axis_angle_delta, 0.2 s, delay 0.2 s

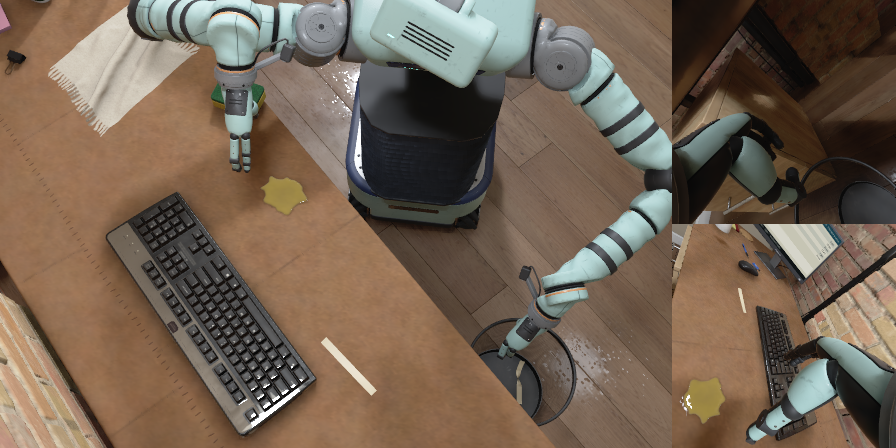R 474 -299 959, -1 0 -100, 100 0 -1, 81, tips 13 -10 103, 18 89 104, 3 90 105. L 655 224 521, 0 -1 -100, -85 53 0, 17, tips 14 -18 91, 14 -60 91, 6 -36 62. Camera 1017 -35 2020, -36 -9 -93, -14 99 -4

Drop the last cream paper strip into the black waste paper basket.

right position: 0.0 0.0 0.0; thumb: 0.0 0.0 0.0
left position: -1.0 -3.5 9.1; rotation: -0.64 -0.50 -0.58 0.8; gripper: 1.8; thumb: 0.0 0.0 0.0; index: 0.0 0.0 0.0; middle: 0.0 -0.1 0.0
